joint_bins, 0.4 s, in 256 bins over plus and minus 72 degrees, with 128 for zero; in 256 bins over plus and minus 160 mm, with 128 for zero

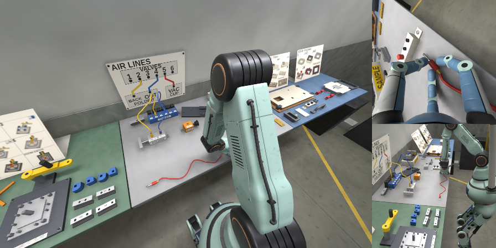R joints 11 32 138 -99 43 -2, 288 -239 863, 1 -71 -70, 0 70 -71, 22, tips 0 -22 147, 17 3 144, -17 3 144. Torso joints 274. Base. Head -25 48. Camera 43 178 1521, 61 -28 -74, -42 -91 0

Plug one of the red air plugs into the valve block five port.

128 128 128 128 128 128 0 128 132 128 111 116 119 147 117 116 128 128 128 128 128 128
